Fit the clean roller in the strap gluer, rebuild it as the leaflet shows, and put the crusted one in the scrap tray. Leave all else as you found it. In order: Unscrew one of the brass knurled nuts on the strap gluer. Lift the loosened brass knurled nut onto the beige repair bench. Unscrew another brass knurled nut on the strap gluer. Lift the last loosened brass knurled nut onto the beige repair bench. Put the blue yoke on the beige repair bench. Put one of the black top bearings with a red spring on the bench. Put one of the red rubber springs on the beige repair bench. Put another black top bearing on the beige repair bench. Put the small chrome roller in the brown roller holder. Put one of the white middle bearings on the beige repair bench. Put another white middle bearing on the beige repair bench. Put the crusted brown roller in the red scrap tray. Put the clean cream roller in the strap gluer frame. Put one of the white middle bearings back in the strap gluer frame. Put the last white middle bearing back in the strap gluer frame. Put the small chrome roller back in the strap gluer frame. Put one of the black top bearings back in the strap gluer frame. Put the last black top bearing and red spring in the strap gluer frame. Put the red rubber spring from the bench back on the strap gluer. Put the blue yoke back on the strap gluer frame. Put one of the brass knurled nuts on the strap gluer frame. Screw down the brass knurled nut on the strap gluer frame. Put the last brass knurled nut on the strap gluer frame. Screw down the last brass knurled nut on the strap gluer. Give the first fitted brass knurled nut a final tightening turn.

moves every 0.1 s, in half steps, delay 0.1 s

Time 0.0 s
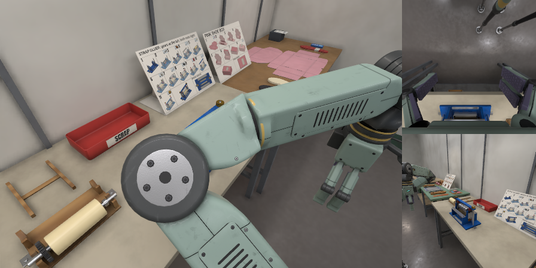C540 R575592322500600500440500420120e492550293

hold
R500494500
R500480500e500482500
R500468500e500466500
R500462500e500460500
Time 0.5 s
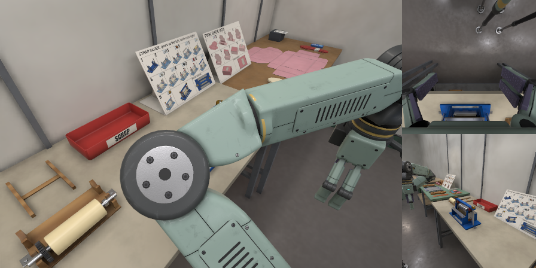C540 R575588322500600500440500420120e492546292

R500470500e500468500
R500486500e500482500
R500496500
hold
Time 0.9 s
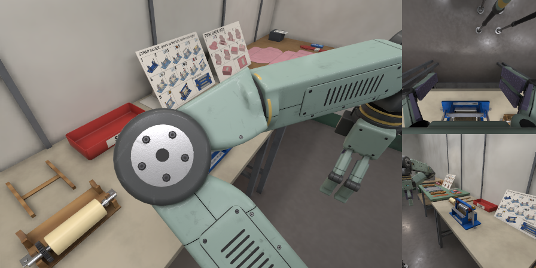C540 R575584322500600500440500420120e492542292

hold
hold
R476498490e480524496
R448498475e458538477
R418498462
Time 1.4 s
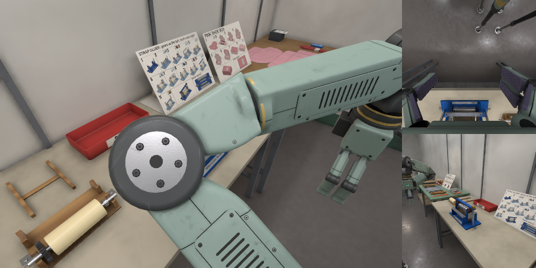C540 R569583320500600500440500420120e487546290

R400498454
R392498448e432546402
R390498447e445516362
R388496446e462498334
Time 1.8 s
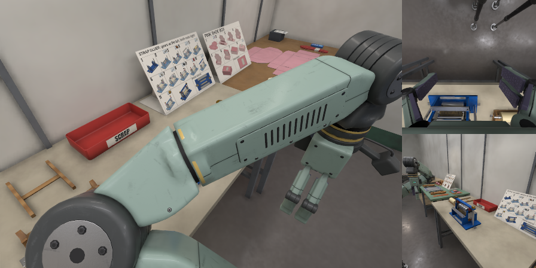C540 R546583309501600501441501420120e473555267

R390496447e482496333
R390496447e502492328
R390496447e523488329
R392496448e533494351
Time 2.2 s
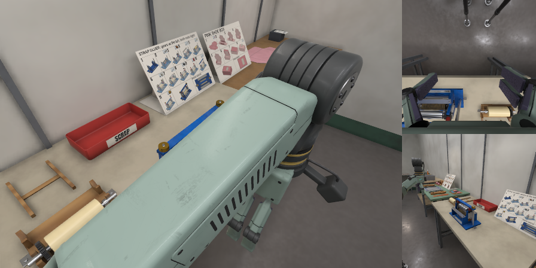C540 R522582297501600501440501420120e472554229

R390498447e547494363
R389498449e552492383
R388496446e552494401
R395496450499498502500e551490424
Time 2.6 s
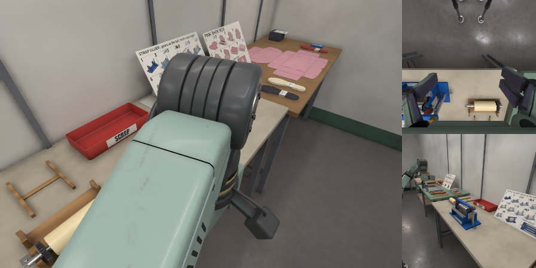C540 R498582286501600501440501420120e482554203

R404498455e547486442
R426498465e538482462
R450498476e522490479
R473498488
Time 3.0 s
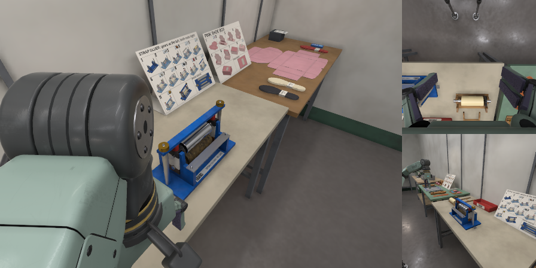C540 R482581278501600500441501419120e490552194

R488500497
R496500500
hold
hold
hold
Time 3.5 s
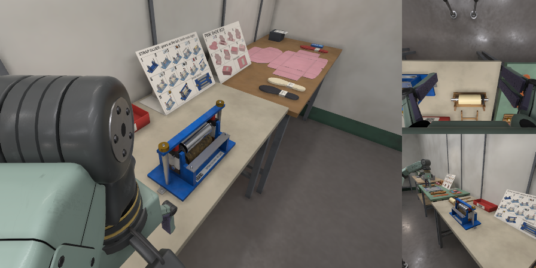C540 R480581277500600500441500419120e490553193

B501498500
B504494500
B507489500
B510484500
B512479501
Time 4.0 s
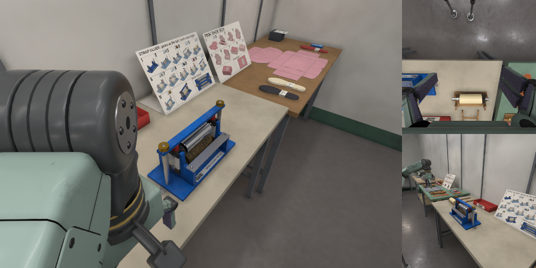C540 R480581281500600500441500419120e490553198

B515476501
B517473501
B519470500
B521466500
